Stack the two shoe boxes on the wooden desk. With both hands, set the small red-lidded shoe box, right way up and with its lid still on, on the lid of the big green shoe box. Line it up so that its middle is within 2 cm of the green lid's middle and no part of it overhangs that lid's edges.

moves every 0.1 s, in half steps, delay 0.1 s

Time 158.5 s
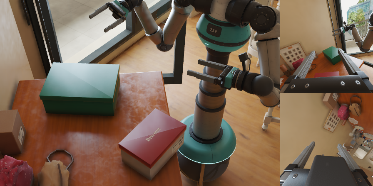C544 R448702563433506426571537440080e522756602 L540698484415508552552517583080e621740491

hold
Le516494495
Le541480486
Le555470482
Le556466483
Le554462483
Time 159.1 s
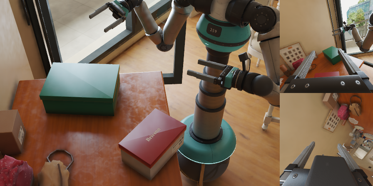C544 R448702563433506426571537440080e522756602 L540698484415508552552517583080e631734488

Le549460483
Le545458484
Le534464489
hold
hold
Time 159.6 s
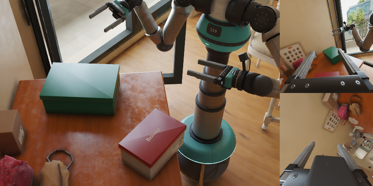C544 R448702563433506426571537440080e522756602 L540698484415508552552517583080e641725485

hold
R510512485508494503460 L500512497502494501460
R520526468515488510460 L499526492503490502460
R531538453523482516460 L500538487505484504460
R537546443528476519460 L500548484508480506460
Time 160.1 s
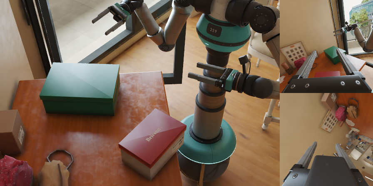C544 R452707557439510422572547450057e526757604 L540703483411505546546516587062e644728488

R542552436531472522460 L501554486509478507460
R543556432534468524460 L500556484509476507460
R546556432533464529461 L499556482508474509460
R545554436531462529500 L499556482508474509466
R542552439528462529500 L500554484511476509500
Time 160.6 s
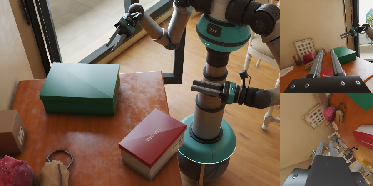C544 R464721539460522411566574489012e531758609 L540718478403495525524511596017e650739503

R540550442527462531500 L500550484511476509500
R540550445524460531500 L500548484510474510500
R539546450522460530500 L500546487510474510500
R537544453519460530500 L500546487511476509500
R536542454518458532500e468490503 L500544487511476509500
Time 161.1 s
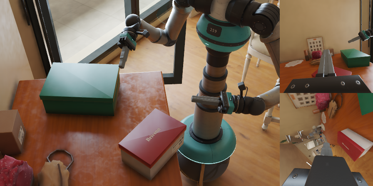C544 R475734525485534407539588526000e526756613 L540731475401485501500503600000e648749520

R532542459520460533500e461488498 L500542487510474510500
R530542462524462534500e452486496 L499540489508474509500
R529540467525462533500e448482492 L500538490509476505500
R526538470525462533500 L500538490512478497500
R525536474524460531500 L497538490514478485500
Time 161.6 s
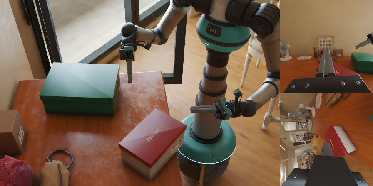C544 R483746515505552415496585552000e514752612 L540742472405481476477493597000e642755536

R523534477522460527500 L495538493513480477500
R517524485515468520500 L498530496509484479500
R510516490509476515500 L496514499507488485500
R508512493509480512500 L496510499506492489500
R509512492509482512500 L501512496506492489500
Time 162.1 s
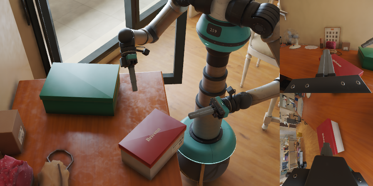C544 R487752511517565426465574557000e504747608 L539748471407499463463490592000e657743518

R511514493509476512500 L504518495508488486500
R512520491512466517500 L504526495510482477500
R513522490512458520500 L501532496513480474500
R512520494511458519500 L501530496513480474500
R511516499509462515500 L500524500510484477500
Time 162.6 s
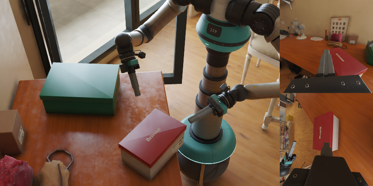C544 R490757509527575440437561548000e497742602 L539755470416519450447490584000e656731499

R507512501507470511500 L499516502509488482500
R504508498505478507500 L499512502507492488500
hold
R502500501502498501500 L500502500501498498500
L500500500
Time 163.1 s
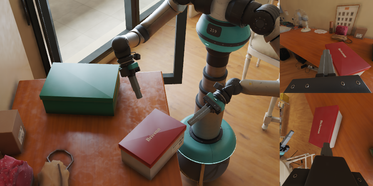C544 R492759509532579448427556539000e494739598 L539757470422530446441492580000e653731497

hold
R500502500 L500502500
R500514500e504518498 L500514500e500514500
R500532500e502536497 L500532500e500532500
R500546500e501546498 L500546500e500544500
R500550500e502546501 L500550500e500546503
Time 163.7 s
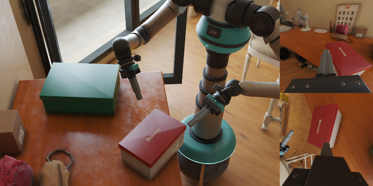C544 R491764509532579448427555539000e495746598 L539762470422530445441491580000e653737497

R501548498e502544501 L500548500e500544503
R501540498e500540500 L500540500e500542500
R500526500e497534498 L500526500e501532496
hold
hold
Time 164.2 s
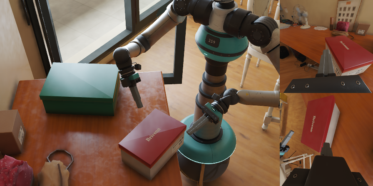C544 R492774509532579448427556539000e495755598 L539772470422530445441491580000e653747497

hold
hold
hold
R500502500 E500490
hold
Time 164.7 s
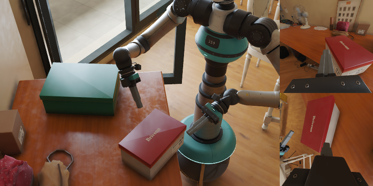C544 R492774509532579448427555539000e495755598 L539772470422530445441491580000e653746497

hold
hold
hold
hold
R501518498 L499518502
R504538498 L496538502
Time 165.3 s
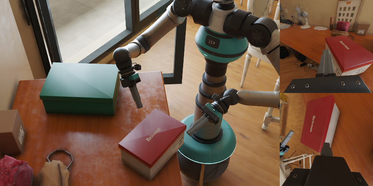C544 R491774509532579448427555539000e495755598 L539772470422530445441491580000e653747497

R507558495 L495558503
R508568493 L493568505
R512574491 L489574507
R515570491 L487570510
R515554487 L486554512
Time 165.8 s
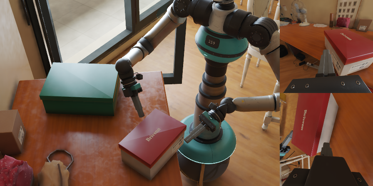C544 R494791507532579448427556539000e501760599 L537790472422530445441491580000e649756505

R515536487 L485536513
R518518486 L482518514
R518504486 L482506514
R517498485 L483500515
R517498485 L483500515
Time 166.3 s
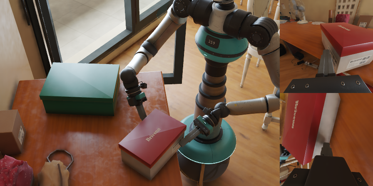C544 R498798503532579448427555539000e504762597 L533796475422530446441491580000e644761509

R512500491
L490498510
L491500511502504501500
hold
R511498493 L491498511
R511492493 L491492511
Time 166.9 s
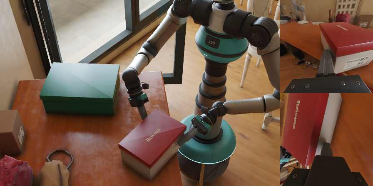C544 R499798503531580448426554540000e504762596 L532796476423530444440492579000e643761509

R512482491 L490480513
R512464491 L489462511
R511448496 L486448515
R505432504497502498500 L480436522502510501500
R496424515495506496500 L469426529502514501500
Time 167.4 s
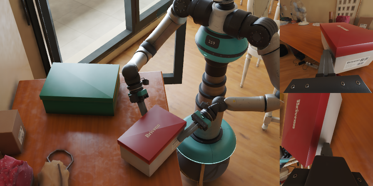C544 R498788504530580448427554542000e501760596 L531786476422530445440493580000e644759504

R486422527495510496500 L456422540502516504500
R478424541497514498500 L445422548502520504500
R472430552497516498500 L433430557502524501500
R467438558497518498500e490486545 L426436562502528501500
R462446562497520498500e495486549 L423444566503530502500
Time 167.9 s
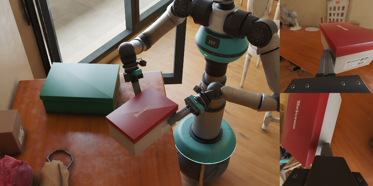C544 R490769517521580444434554552000e496755606 L517768485415531456452493587000e633756495

R460452565497522498500e498484554 L419450568502530504500
R458458566497522498500e503484555 L415458570500530503500
R457464568497522498500 L413462572502530501500
R455472567497522498500 L415468573503530502500
R454476566497524498500 L414474575503532502500
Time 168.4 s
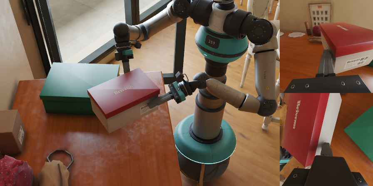C544 R476759536509580440447554565000e496750621 L496757499408530476473492596000e613754490

R452482564498524499500 L411480575502532501500
R451486563498524499500 L411484575502532501500
R452492561498524499500 L412488576502530501500e418480507
R452494561497524500500 L414492578503530502500
R450498560497522500500 L414494578503530502500
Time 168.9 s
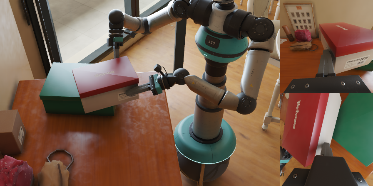C544 R462756555495580440463555575000e501750631 L473755514405530498495492600000e591748490

R450500557497522500500 L415496576502530501500
R450500555497522500500 L415498576502530501500
R450502555497522500500 L417500577502528501500
R449508552500522500500 L420504577502528501500
R451512550499522502500 L421510575503528502500
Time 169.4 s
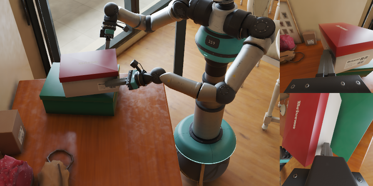C544 R448757571483580442480555581000e505750635 L451756530407531519517492598000e570735494

R457514542499520502500 L430514570503526502500
R464516533497516500500 L444514562502522501500
R473514522497512500500 L458508551502516501500
R480510512 L469504539502512501500
R490504503499502502500 L485500529
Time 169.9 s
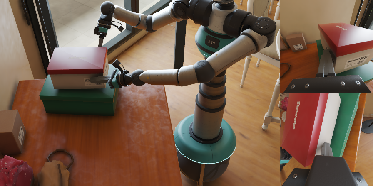C544 R440761581476580445491555583000e507750636 L436760539410531532531492595000e552719507

hold
R499496492498500503500
hold
hold
R501498493
R501502493 L504504518
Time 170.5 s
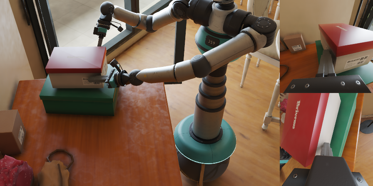C544 R439762581475580445492554584000e507750636 L435760540410530532531493595000e551718509

R499506492 L504508518
R499508492 L504510518
R501508493 L504510518
R501508493 L504510518
R499510492 L502510517
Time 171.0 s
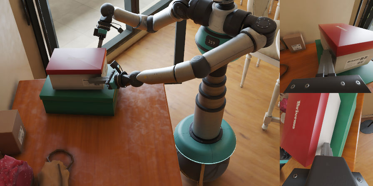C544 R439764582475580445492554583000e508752636 L435762540410530532531492595000e551719510

R499510492 L502510517
R501510493 L502510520
R501510493 L502512520
R500500500500500500500 L500498500500500500500
hold
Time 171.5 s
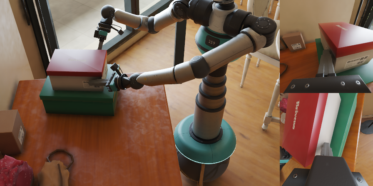C544 R439766581474579445491555583000e509752636 L435765539410530532531493595000e551721511

hold
hold
hold
hold
R501500511 L499500492
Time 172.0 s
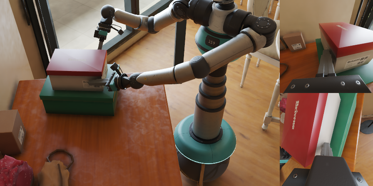C544 R439766581474580445491555583000e509752636 L435764539410530532531493595000e551720511

R502498524 L499500479
R503496532 L499494466
R504492536500500500540 L499488459500500500540
R510484543500500500540 L499480446500500500540
R517478549501500498540 L498468435500500500540
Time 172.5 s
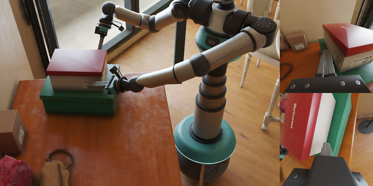C544 R440764590474579445491555583007e512752639 L435762530410530532532493595008e551716510

R527466554501500498540e519480535 L495446428500500500540e503468480
R534456554500500500540e526468551 L494428429500500500540e507464478
R539446551500500500540e528460555 L497422439500500500540e506460479
R540442544500500500540e527456549 L497426455500500500540e505460484
R537446534500500500537e526454545 L497438468502500501536e504468488
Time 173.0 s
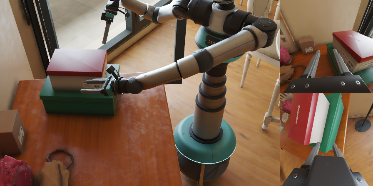C544 R449751604474579445491555583052e518743651 L434744513410531532532493595053e552706505

R533452526e520464533 L500452477e503476492
R526460518e514472524 L499474489500500500500e502488494
R520470513e512474520 L498490496
R512484507e506482512
hold
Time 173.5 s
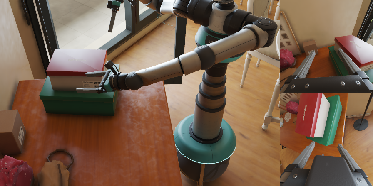C544 R456742609474580445492555583080e522736658 L434737510410530532532493595080e552703504

hold
hold
hold
hold
hold
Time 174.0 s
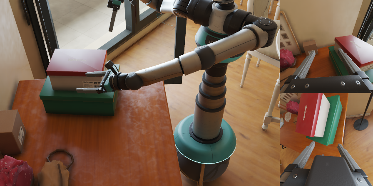C544 R456742609474580445491555583080e522736658 L434738510410530532532493595080e552703504

hold
hold
hold
hold
hold
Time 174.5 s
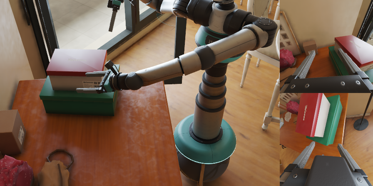C544 R456742609474580445491555583080e522736658 L434738510410530532532493595080e552703504

done
